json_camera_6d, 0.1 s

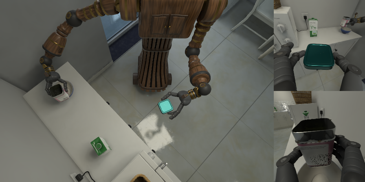R -512 11 1157, 41 91 -9, -91 39 -14, 68, tips 0 -48 145, 23 37 147, 0 37 147, -23 37 147. L 181 88 1061, -88 43 22, -35 -88 30, 74, tips 0 46 145, 23 -77 145, 0 -46 146, -23 -77 145. Camera 1249, 0 -32 -95
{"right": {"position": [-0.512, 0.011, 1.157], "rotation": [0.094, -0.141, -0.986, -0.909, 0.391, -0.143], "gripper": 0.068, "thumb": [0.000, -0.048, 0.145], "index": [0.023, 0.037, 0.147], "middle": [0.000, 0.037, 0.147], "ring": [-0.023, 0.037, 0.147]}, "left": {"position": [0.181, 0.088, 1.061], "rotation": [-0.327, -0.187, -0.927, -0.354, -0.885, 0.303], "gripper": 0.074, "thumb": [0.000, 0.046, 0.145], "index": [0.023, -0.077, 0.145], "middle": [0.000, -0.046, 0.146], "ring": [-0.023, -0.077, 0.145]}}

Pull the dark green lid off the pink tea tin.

{"right": {"position": [-0.560, -0.007, 1.160], "rotation": [0.101, -0.141, -0.985, -0.958, 0.254, -0.135], "gripper": 0.052, "thumb": [0.000, -0.020, 0.141], "index": [0.023, 0.021, 0.144], "middle": [0.000, 0.021, 0.144], "ring": [-0.023, 0.021, 0.144]}, "left": {"position": [0.181, 0.089, 1.061], "rotation": [-0.326, -0.187, -0.927, -0.354, -0.885, 0.303], "gripper": 0.059, "thumb": [0.000, 0.002, 0.131], "index": [0.023, -0.077, 0.145], "middle": [0.000, 0.017, 0.118], "ring": [-0.023, -0.077, 0.145]}}
